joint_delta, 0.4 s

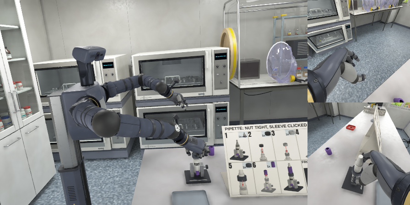R joints 109 65 -128 108 -118 27 -99, 572 -259 1032, 8 47 -88, 99 -17 0, 48, tips 15 15 125, 24 79 126, 6 79 125, -10 40 66, -22 39 60. L joints 96 37 -95 110 46 -98 150, 610 168 1142, 53 -22 -82, -38 -92 0, 32, tips 15 -14 125, 15 -79 126, 6 -44 74, -9 -41 66, -21 -39 59. Torso joints 775. Base. Camera 358 -1232 1554, 3 97 -25, 100 -6 -8

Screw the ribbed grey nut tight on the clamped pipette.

R499500501500498502503489t500505500i500494500m500495500r500500499l500500500 L501500500500500500500501t500500500i500500500m500500500r500500500l500500499 B500500500
